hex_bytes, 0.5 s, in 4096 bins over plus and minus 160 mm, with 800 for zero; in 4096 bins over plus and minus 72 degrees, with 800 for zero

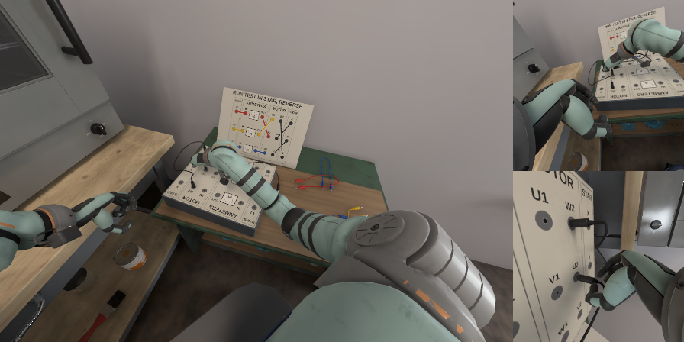R -156 495 465, 2 78 63, -100 0 3, 8, tips 15 25 90, 15 54 91, 5 37 62. L -244 388 179, 47 88 8, 17 0 -98, 11, tips 14 -22 90, 14 -57 92, 6 -36 62. Base. Head -36 41. Camera 613, 7 75 66, 100 -9 0

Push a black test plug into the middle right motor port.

808805816800800800FF17F883F7FB8017C2800800800800800800800800800800DC0800800800800800800800800800800800800800800
